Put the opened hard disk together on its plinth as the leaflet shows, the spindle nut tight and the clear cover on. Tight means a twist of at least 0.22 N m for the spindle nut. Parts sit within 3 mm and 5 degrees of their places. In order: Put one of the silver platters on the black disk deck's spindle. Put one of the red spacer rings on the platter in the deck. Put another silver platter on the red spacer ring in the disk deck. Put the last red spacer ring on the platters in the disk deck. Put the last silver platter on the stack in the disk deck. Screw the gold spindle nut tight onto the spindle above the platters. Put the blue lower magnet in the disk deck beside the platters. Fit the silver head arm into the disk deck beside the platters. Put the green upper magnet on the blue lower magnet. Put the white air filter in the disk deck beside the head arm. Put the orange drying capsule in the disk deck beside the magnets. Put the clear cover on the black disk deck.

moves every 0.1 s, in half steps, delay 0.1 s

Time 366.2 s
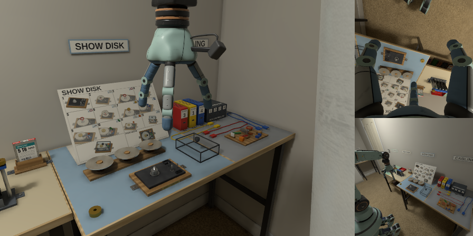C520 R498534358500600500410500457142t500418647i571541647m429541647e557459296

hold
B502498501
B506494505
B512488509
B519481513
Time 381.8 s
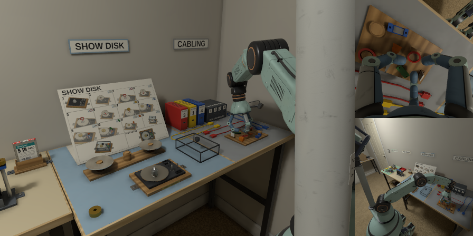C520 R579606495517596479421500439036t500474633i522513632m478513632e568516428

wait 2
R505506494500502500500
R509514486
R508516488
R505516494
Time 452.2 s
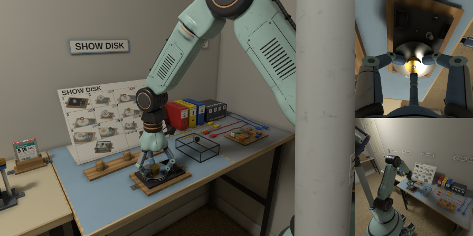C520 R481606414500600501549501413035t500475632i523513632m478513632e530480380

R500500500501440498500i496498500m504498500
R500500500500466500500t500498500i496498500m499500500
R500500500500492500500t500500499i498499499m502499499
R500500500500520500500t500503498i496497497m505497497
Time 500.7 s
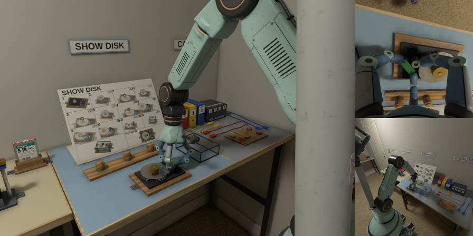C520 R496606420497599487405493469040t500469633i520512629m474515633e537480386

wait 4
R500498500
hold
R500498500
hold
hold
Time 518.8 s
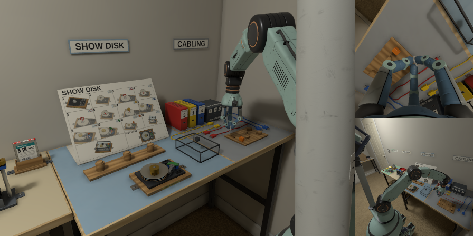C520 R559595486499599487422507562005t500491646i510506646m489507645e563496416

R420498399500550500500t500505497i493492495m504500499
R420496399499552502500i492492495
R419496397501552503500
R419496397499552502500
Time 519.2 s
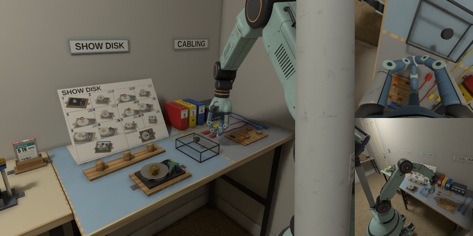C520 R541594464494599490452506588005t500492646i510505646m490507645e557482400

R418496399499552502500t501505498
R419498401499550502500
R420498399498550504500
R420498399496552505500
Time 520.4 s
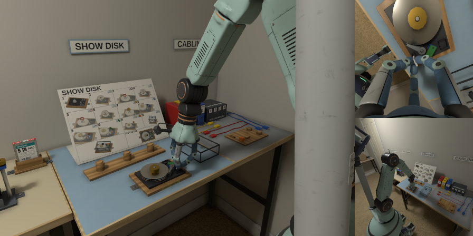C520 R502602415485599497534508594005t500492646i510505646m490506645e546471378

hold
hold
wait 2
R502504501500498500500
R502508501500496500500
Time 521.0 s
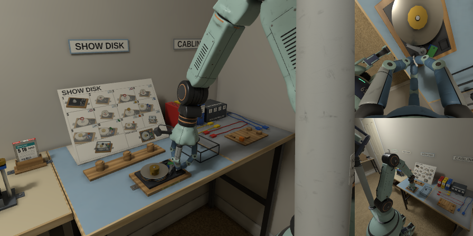C520 R502602415484599497534508594005t500492646i510505646m490506645e546471378

R500510500
R500508500
hold
hold
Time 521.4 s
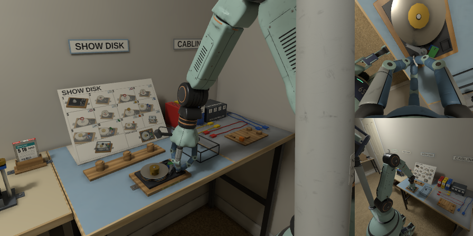C520 R502604415485599497532508594005t500492646i510505646m490506645e545472379

Rt501504498i493493496m501501500
Rt501503498i494494496m500502500
Rt501503498
Rt501503498i493494496
R500502500t501506497i490492493m504500498
R501506498t501506497i489491493m505499498
R501508498t501506497
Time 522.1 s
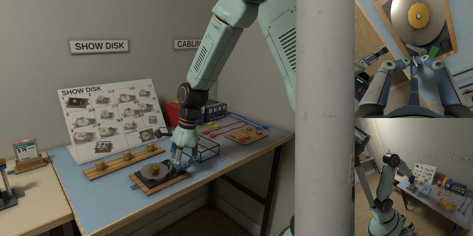C520 R502604415484599497532508594005t500491646i510505646m490507645e545472379

R500510500t501507497i489491493
R500508500t501508496i487490492m506499498
Rt501508496m507498497
Rt501509495i487490491
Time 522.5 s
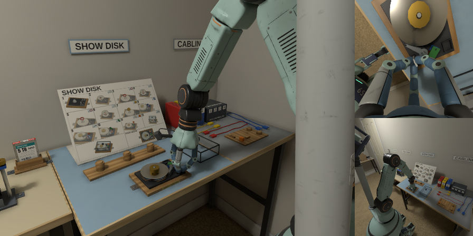C520 R502606415484599497532508594003t500492645i509505646m491505644e544473380

Rt501509495m507499497
Rt501509495
Rt501506497i491493494m504500498
R501502498t500502499i497498498m501500499
R501500498t500499500i501501500m499501500
Rt500498500i501501500m498501500
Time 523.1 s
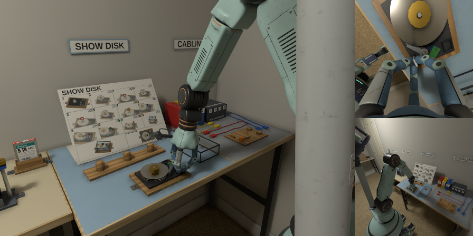C520 R502605415484599497532508594004t500492645i510506646m491505644e544473380

R500498500i501500500
R500490500
R500482500
R497482501501500498500
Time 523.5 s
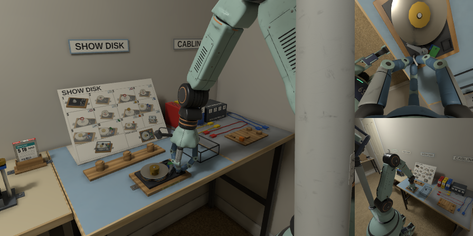C520 R503604415485599497532508594008t500490646i512506646m489506644e545472379

R496484503502502496500t500498500m501499500
R495490502503504490500t500497500m501500501
R494496504502504486500t500497501i500501500m499501502
R493500505501504485500t500498501
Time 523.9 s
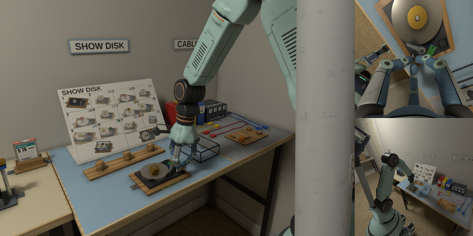C520 R502601416490599499535505594009t500488646i512506646m490506645e545471377

R494498508502506486500t500503501i496498501m502499502
R496498505503504488500
R496500503502502492500t500505500i496497500m504498500
Rt500505500i495497500m505497500
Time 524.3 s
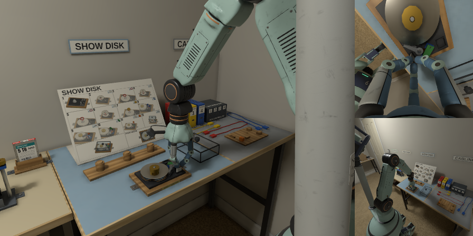C520 R501601417500600500538500593004t500491647i508505647m491505647e542473378

Rt500505500i495497500m505497500
Rt500502499i497498498m503498498
Rt500506497i493496496m507496496
Ri493496496
hold
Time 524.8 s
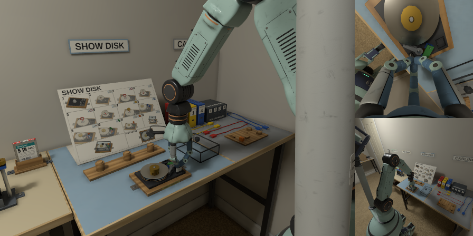C520 R501601417500600500538500592000t500493647i506504648m493504647e542473378

hold
R500504500
R500508500
R501510498
R501510498t500507497i491494495m509495496
R500514500t500511494i486492491m513492492
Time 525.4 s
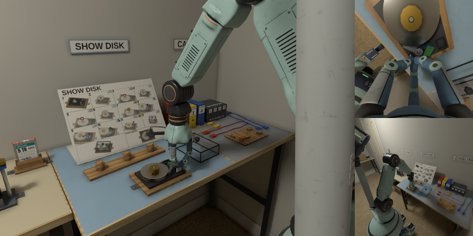C520 R501602417500600500538500592000t500493647i506504648m494504647e541473379

R500516500t500513493i483490489m515491490
R500500500
Rt500512494
hold
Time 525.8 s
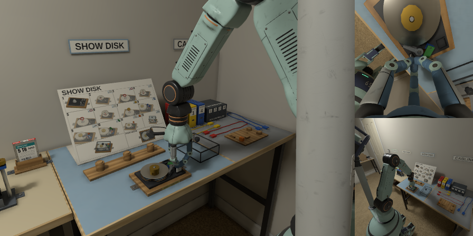C520 R501602417500600500538500592000t500494647i506504647m494504647e541473379

hold
hold
hold
R500494500
R500488500t500509495i488493492m511493493
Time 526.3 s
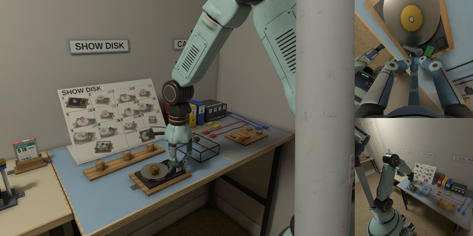C520 R501601417500600500538500592000t500494647i506504647m494504647e542473378

R500486500t500503497i494497495m505497496
R500488500t500492499i505503498m494503499
Rt500484500i513508500m487507500
R500498500m488508501
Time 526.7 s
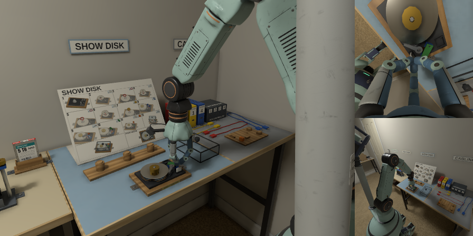C520 R501599417500600500538500592010t500486646i510506646m489506646e543472377

hold
Ri504502500m496502500
hold
hold
hold
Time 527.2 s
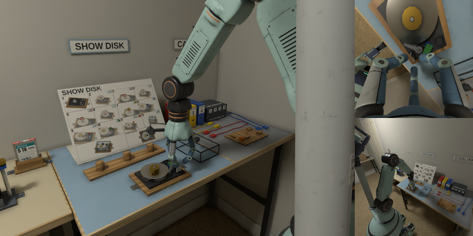C520 R501599417500600500538500592029t500478647i519511647m481511646e543472377

R509494509500506500500
R520488518500514500500
R535490533500530500500
R549494546500548500500
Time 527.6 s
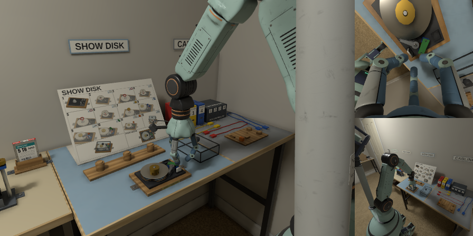C520 R504597420500600500545500589029t500478647i519512647m481511646e544472377

R567498563500560500500
R583500577501566498500
R591500583501568498500
R591500583501568498500
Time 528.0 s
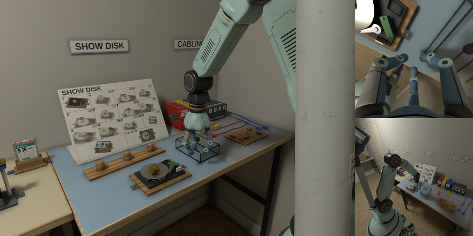C520 R522597437500600500584500555029t500478647i519512647m481511646e550472383

R591500583501570498500
R592500586503570499500
R593502584503570499500
R591502583501570498500
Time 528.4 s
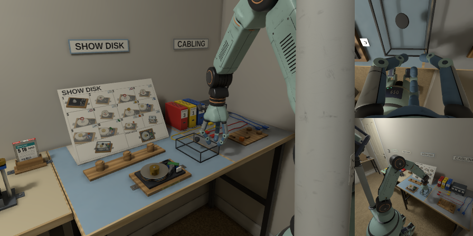C520 R540597453500600500599500511029t500478647i519512647m481511646e554475390

R591500583501570498500
R590500585501568498500
R589502583501568498500
R583504577501566498500
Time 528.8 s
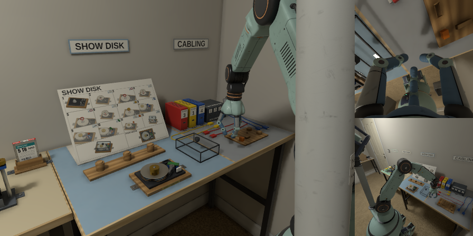C520 R562597473500600499589500453029t500478647i519512647m481511646e563483404

R569508564501560498500
R549514546503548499500
R529518527503532499500
R514520513501520498500
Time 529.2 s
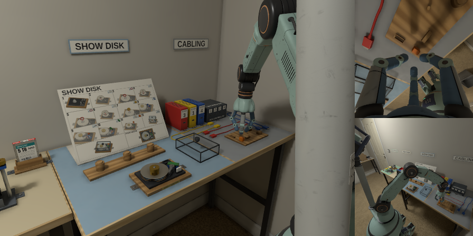C520 R574599484500600500567500426029t500478647i519512647m481511646e568489411

R505514504
hold
hold
hold
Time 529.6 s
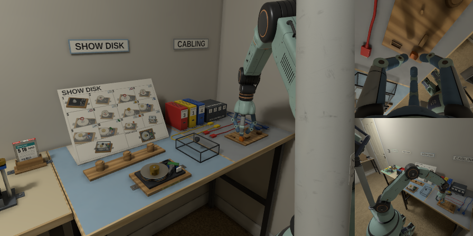C520 R575601485500600500562500422029t500478647i519512647m481511646e569492413

hold
R499512502
R499522502
R500524500
R498520499
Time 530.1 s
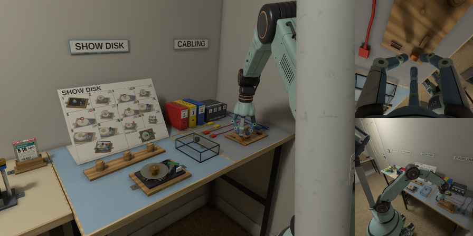C520 R575604485500600500562499422029t500478647i519512647m481511646e569493414

R498518499
R500516500
hold
hold
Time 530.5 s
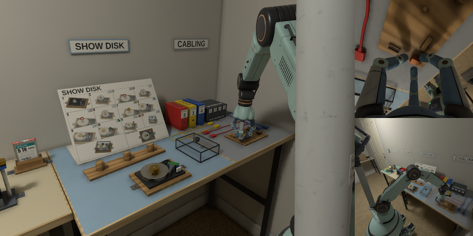C520 R574608485500600500562499422029t500478647i519512647m481511646e569495415

Rt500505500i496497500m504498500
R500500500
Rt500505500i496497500m504498500
Rt500505500i495497500m504497500
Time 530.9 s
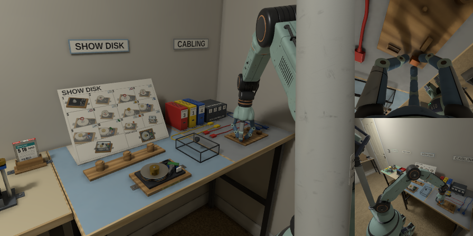C520 R574608485500600500562500422023t500481647i517510647m483510647e569495415

Rt500505500i495498500m504497500
Rt500505500i495497500m504497500
Rt500502499i497498499m503499499
Rt500505497i493496496m507497496
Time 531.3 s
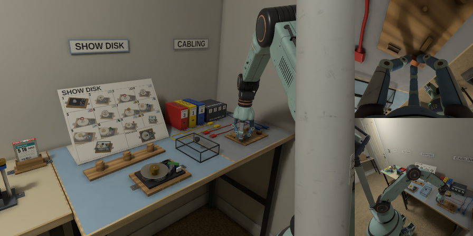C520 R574608485500600500562500422015t500486647i513508648m486508647e569495415

Ri492496495
hold
hold
R500486500500496500500
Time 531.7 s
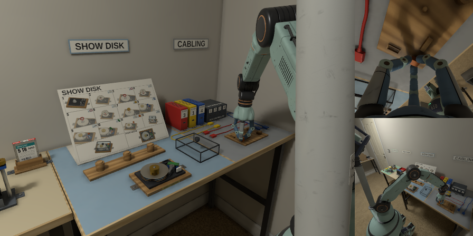C520 R574608485500600500562500422013t500487646i513507647m487507646e569495415

R498468499500490500500
R488450492500480500500
R473446483500470500500
R439458464500456500500
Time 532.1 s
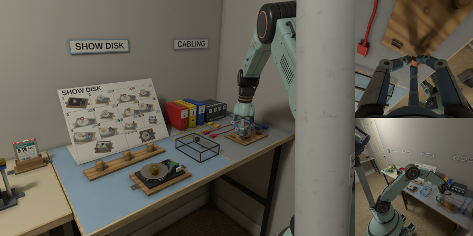C520 R573602484500600500568500427013t500487646i513507647m487507646e568491412

R411478444498448499500
R400490436498448499500
R396494435499448502500
R396496435499450502500
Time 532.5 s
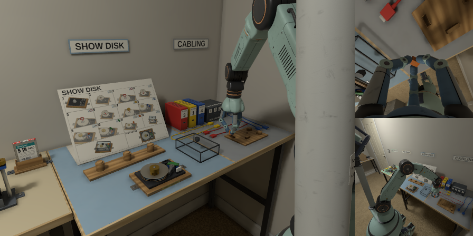C520 R556596473501600500590499456013t500487646i513507647m487507646e561483403

R396498435499450502500
R394498434499450502500
R396496435499450502500
R399496434498450499500
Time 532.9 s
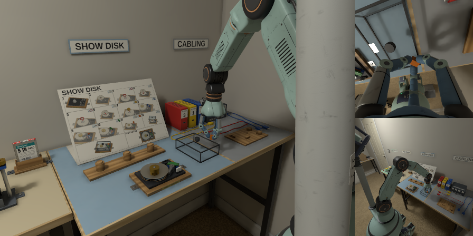C520 R533595459501600501600499494013t500487646i513507647m487507646e552478394

R398496436498450499500
R396496435499452502500
R398498436499452502500
R405502439499452502500
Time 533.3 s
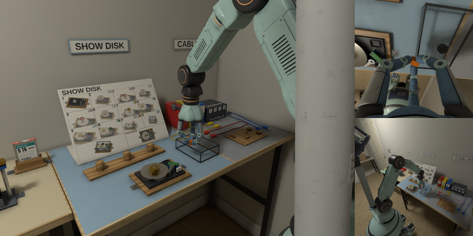C520 R511594445501600501595499531013t500487646i513507647m487507646e545477387

R418508450499456502500
R439522462499470502500
R463536476497484501500
R481538489
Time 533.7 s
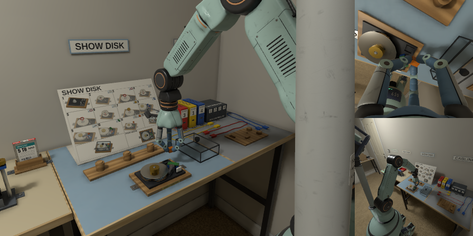C520 R493596433501600501581499559013t500487646i513507647m487507646e538478385

R493530497
R498516499
hold
hold
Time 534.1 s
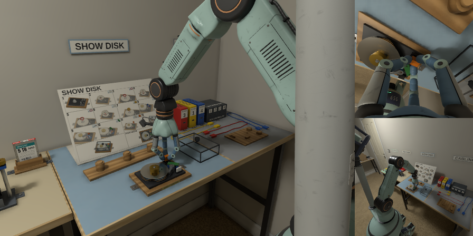C520 R490603432501600500579500561013t500487646i513507647m487507646e534481387

R502500501
hold
hold
hold
R500500500502498501500
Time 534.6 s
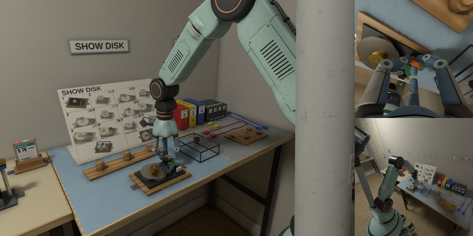C520 R490603432500600500579500561013t500487646i513507647m487507646e534481387

R500502500502496501500i493497496m507498496
R500506500500496500500
R500510500
R500510500
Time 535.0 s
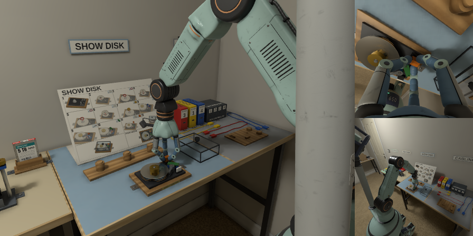C520 R490604432500600500578500563013t500487646i513507646m487508646e534481387

R500510500
R500508500
hold
hold
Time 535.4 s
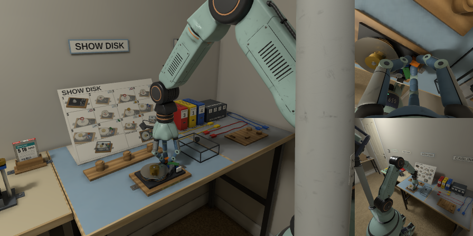C520 R490605432500600500578500563013t500487646i513507646m487508645e533482388

hold
Rt500502499i496499499m503499499
Rt500499500i499500500m501500500
Rt500498500i502501500m498501500
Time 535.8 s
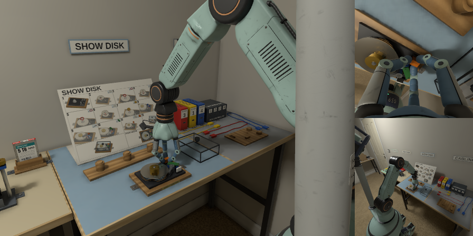C520 R490605432500600500578500563013t500486646i513507646m486508646e533482388

Rt500496500i504502500m497502500
R500502500
Rt500496500
hold
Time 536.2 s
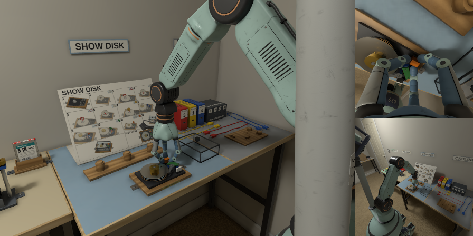C520 R490606432500600500578500563021t500482646i516509646m484510646e533482388

Rt500498500i501501500
hold
hold
Rm499500500
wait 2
R500484500
R503468504t500495500i504503500m496503500
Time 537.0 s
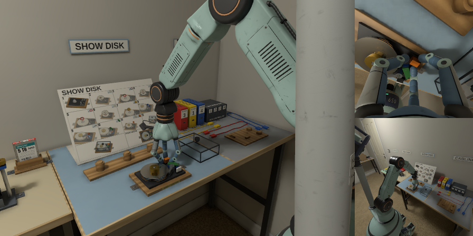C520 R490605431500600500578500563024t500480646i517510646m482510646e534482387

R519458520500508500500
R539458539500518500500
R562464561500524500500
R578474577500528500500
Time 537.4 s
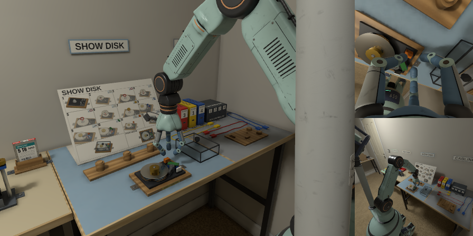C520 R496596437500600501583500556033t500475646i521513646m479512646e540479387

R585476587500528500500
R584478584500528500500
R570486571500526500500
R556496558501522498500
